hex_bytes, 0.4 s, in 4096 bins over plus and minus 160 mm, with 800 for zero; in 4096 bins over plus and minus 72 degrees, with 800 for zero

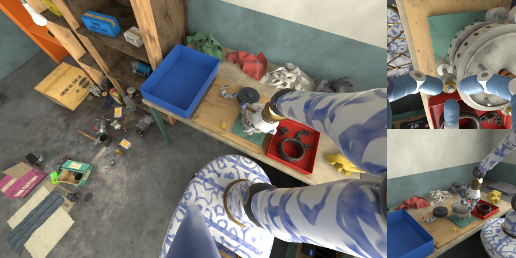R 265 569 263, 10 98 18, 89 -17 42, 22, tips 0 -19 132, 17 9 133, -17 10 133. Base. Camera 711, 0 91 40, 100 0 0

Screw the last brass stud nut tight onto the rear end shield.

7EF7F384B7F97FB2DAF2780086E80B7A97D88028627C880B800800800
